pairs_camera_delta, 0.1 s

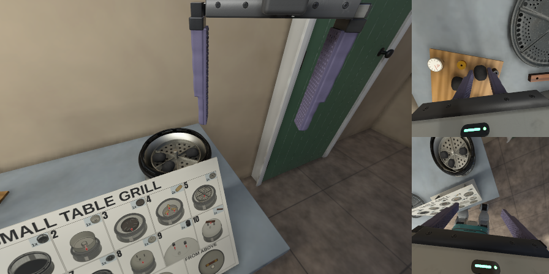R 66 -30 248, 0 77 63, 99 6 -8, 128. L -729 277 486, 0 77 63, 45 56 -69, 42. Base. Camera 553, 0 -77 -63

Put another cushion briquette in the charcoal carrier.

R: position x=+0 y=+0 z=+0 | L: position x=+0 y=+0 z=+0 grip=-13 | base forward=+0 left=+0 turn_left=+0.0
